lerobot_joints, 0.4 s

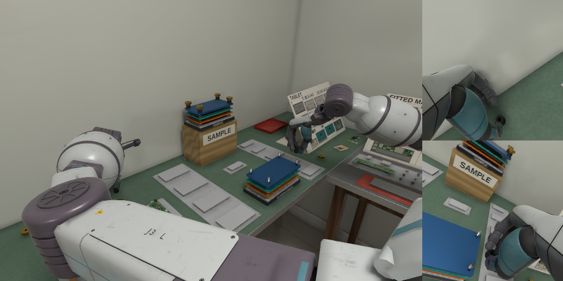R joints 32 63 0 126 46 -84 42, 607 -438 994, 1 -1 -100, 98 -20 1, 8, tips 21 43 153, 33 73 154, 9 70 154. L joints 104 22 -87 51 -116 50 -146, 1028 156 904, 0 0 -100, -100 5 0, 35, tips 21 -30 153, 34 -85 154, 9 -86 154. Torso joints 467. Base. Camera 151 390 1466, 69 -58 -44, -65 -76 -3
{"right_j1.pos": 31.5, "right_j2.pos": 63.4, "right_j3.pos": 0.4, "right_j4.pos": 126.1, "right_j5.pos": 46.1, "right_j6.pos": -84.4, "right_j7.pos": 42.0, "right_grip.pos": 7, "right_thumb_x.pos": 20.7, "right_thumb_y.pos": 43.5, "right_thumb_z.pos": 152.6, "right_index_x.pos": 33.5, "right_index_y.pos": 73.4, "right_index_z.pos": 154.0, "right_middle_x.pos": 9.4, "right_middle_y.pos": 70.0, "right_middle_z.pos": 154.3, "left_j1.pos": 103.5, "left_j2.pos": 22.3, "left_j3.pos": -87.1, "left_j4.pos": 50.5, "left_j5.pos": -116.3, "left_j6.pos": 50.1, "left_j7.pos": -146.4, "left_grip.pos": 29, "left_thumb_x.pos": 21.5, "left_thumb_y.pos": -30.4, "left_thumb_z.pos": 153.0, "left_index_x.pos": 33.5, "left_index_y.pos": -84.9, "left_index_z.pos": 154.4, "left_middle_x.pos": 9.1, "left_middle_y.pos": -85.7, "left_middle_z.pos": 154.1, "t1.pos": 467.1, "forward.pos": 0.0, "left.pos": 0.0, "turn_left.pos": 0.0}

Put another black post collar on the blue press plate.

{"right_j1.pos": 27.3, "right_j2.pos": 63.9, "right_j3.pos": 3.4, "right_j4.pos": 129.5, "right_j5.pos": 46.7, "right_j6.pos": -84.9, "right_j7.pos": 43.4, "right_grip.pos": 0, "right_thumb_x.pos": 22.7, "right_thumb_y.pos": 55.5, "right_thumb_z.pos": 148.6, "right_index_x.pos": 31.9, "right_index_y.pos": 65.4, "right_index_z.pos": 151.3, "right_middle_x.pos": 8.8, "right_middle_y.pos": 63.2, "right_middle_z.pos": 151.2, "left_j1.pos": 103.6, "left_j2.pos": 22.3, "left_j3.pos": -87.1, "left_j4.pos": 50.5, "left_j5.pos": -116.3, "left_j6.pos": 50.1, "left_j7.pos": -146.4, "left_grip.pos": 29, "left_thumb_x.pos": 21.6, "left_thumb_y.pos": -30.2, "left_thumb_z.pos": 152.9, "left_index_x.pos": 33.5, "left_index_y.pos": -84.3, "left_index_z.pos": 154.4, "left_middle_x.pos": 9.1, "left_middle_y.pos": -85.8, "left_middle_z.pos": 154.1, "t1.pos": 467.1, "forward.pos": 0.0, "left.pos": -0.1, "turn_left.pos": 0.0}
